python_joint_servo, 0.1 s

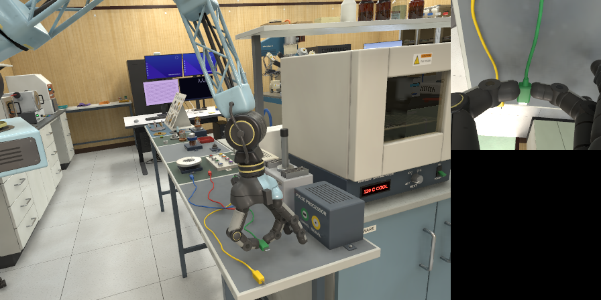R joints 24 52 -13 113 24 14 -41, 537 -368 891, 0 -10 -99, 97 -24 2, 12, tips 0 -20 157, 30 97 176, 0 15 160, -30 95 176. Torso joints 679. Camera 99 -828 1308, 59 76 -27, 78 -62 -8
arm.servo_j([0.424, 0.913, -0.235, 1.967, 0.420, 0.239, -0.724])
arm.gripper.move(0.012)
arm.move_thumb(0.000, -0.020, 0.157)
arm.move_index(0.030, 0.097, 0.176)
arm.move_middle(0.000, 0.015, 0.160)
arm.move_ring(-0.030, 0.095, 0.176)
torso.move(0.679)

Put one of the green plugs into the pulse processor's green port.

arm.servo_j([0.441, 0.899, -0.202, 1.961, 0.346, 0.236, -0.816])
arm.gripper.move(0.000)
arm.move_thumb(0.000, -0.003, 0.147)
arm.move_index(0.030, 0.095, 0.176)
arm.move_middle(0.000, -0.012, 0.142)
